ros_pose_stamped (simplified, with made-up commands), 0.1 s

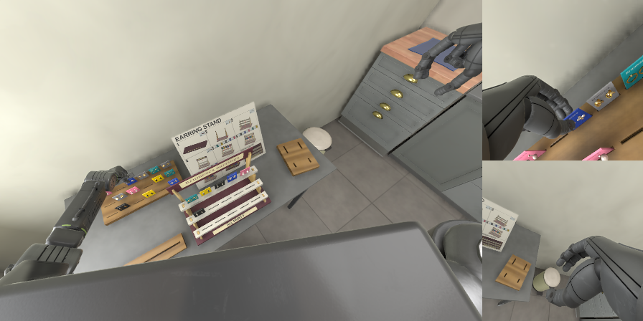R 360 -400 1371, 0 0 -100, 100 0 0, 36, tips 13 15 104, 20 63 105, 5 63 105, -9 34 56, -18 32 50. L 524 451 849, 0 0 -100, -92 -39 0, 8, tips 13 -28 105, 20 -49 106, 6 -49 106, -8 -34 55, -18 -33 50. Base. Camera 119 -10 1575, 51 -7 -86, -14 -99 0
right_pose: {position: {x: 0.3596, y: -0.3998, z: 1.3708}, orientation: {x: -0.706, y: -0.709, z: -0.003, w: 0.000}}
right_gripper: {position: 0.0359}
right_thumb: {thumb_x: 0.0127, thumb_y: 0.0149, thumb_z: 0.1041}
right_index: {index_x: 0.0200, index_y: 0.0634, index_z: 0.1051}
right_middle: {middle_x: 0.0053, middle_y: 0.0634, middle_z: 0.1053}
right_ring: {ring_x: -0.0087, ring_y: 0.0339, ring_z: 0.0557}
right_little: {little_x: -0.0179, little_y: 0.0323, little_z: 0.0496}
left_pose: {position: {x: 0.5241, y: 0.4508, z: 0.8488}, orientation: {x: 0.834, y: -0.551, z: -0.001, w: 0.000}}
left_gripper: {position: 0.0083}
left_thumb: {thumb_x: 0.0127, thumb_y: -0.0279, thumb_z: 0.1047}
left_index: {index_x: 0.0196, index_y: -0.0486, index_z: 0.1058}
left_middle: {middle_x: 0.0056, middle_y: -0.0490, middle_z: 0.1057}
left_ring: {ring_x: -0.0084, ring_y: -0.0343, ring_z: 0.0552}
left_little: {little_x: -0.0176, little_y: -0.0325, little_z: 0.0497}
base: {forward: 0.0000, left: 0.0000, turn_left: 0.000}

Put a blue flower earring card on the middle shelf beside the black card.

right_pose: {position: {x: 0.3595, y: -0.3998, z: 1.3708}, orientation: {x: -0.706, y: -0.709, z: -0.003, w: 0.001}}
right_gripper: {position: 0.0360}
right_thumb: {thumb_x: 0.0129, thumb_y: 0.0143, thumb_z: 0.1041}
right_index: {index_x: 0.0200, index_y: 0.0640, index_z: 0.1051}
right_middle: {middle_x: 0.0052, middle_y: 0.0631, middle_z: 0.1052}
right_ring: {ring_x: -0.0083, ring_y: 0.0336, ring_z: 0.0554}
right_little: {little_x: -0.0174, little_y: 0.0323, little_z: 0.0489}
left_pose: {position: {x: 0.5241, y: 0.4499, z: 0.8438}, orientation: {x: 0.834, y: -0.551, z: 0.000, w: 0.000}}
left_gripper: {position: 0.0003}
left_thumb: {thumb_x: 0.0127, thumb_y: -0.0325, thumb_z: 0.1048}
left_index: {index_x: 0.0196, index_y: -0.0416, index_z: 0.1059}
left_middle: {middle_x: 0.0056, middle_y: -0.0430, middle_z: 0.1057}
left_ring: {ring_x: -0.0085, ring_y: -0.0343, ring_z: 0.0546}
left_little: {little_x: -0.0181, little_y: -0.0326, little_z: 0.0490}
